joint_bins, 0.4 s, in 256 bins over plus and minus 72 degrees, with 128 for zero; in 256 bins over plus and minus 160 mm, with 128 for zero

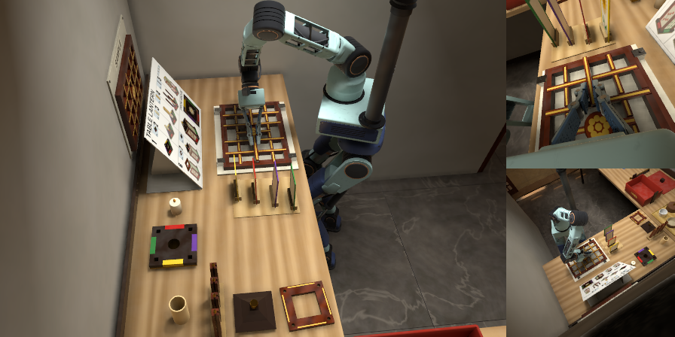R joints -40 53 -45 129 81 83 2, 314 194 47, -26 69 -67, 94 34 -1, 11. Torso joints 369. Base. Camera 33 1312 1173, 17 -65 -74, -97 -25 0

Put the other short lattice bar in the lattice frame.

128 130 130 128 130 126 126 0 128 128 128 128
